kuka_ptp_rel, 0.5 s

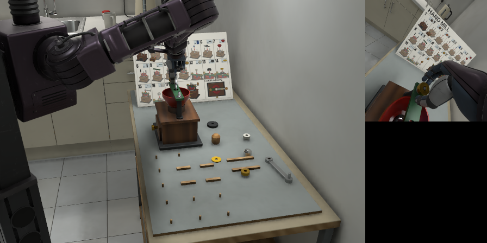R joints 117 32 -129 108 82 -29 38, 507 -35 208, -1 -1 -100, 71 70 -2, 32, tips 13 17 105, 20 62 105, 5 62 105, -8 33 55, -18 33 49. Torso joints 687. Base. Camera -318 -889 656, 63 62 -46, 70 -72 0

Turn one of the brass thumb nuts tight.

PTP_REL {A1 -20.55, A2 2.20, A3 28.20, A4 -18.60, A5 31.81, A6 -27.44, A7 -73.34}
GRIP(22.2)
SET_thumb({thumb_x -0.4, thumb_y 5.7, thumb_z 0.0})
SET_index({index_x -0.1, index_y -5.5, index_z -0.1})
SET_middle({middle_x 0.0, middle_y -4.9, middle_z 0.0})
SET_ring({ring_x 0.0, ring_y 0.0, ring_z 1.1})
SET_torso({t1 -1.4})
